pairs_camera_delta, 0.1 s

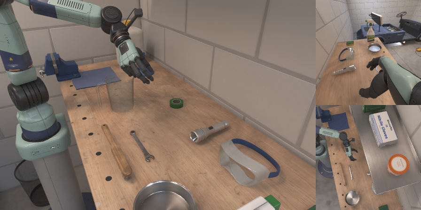R -30 -110 795, 62 67 42, -3 55 -84, 67, tips 15 6 125, 24 88 125, 6 88 125, -10 40 66, -21 39 60. Camera 518, -2 -86 -51

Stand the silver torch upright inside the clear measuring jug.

position x=+47 y=+53 z=-30 rotation rx=-0.8 ry=-6.1 rz=-4.0 thumb thumb_x=+0 thumb_y=-1 thumb_z=+0 index index_x=+0 index_y=+0 index_z=+0 middle middle_x=+0 middle_y=+0 middle_z=+0 ring ring_x=+0 ring_y=+0 ring_z=+0 little little_x=-1 little_y=+0 little_z=-1
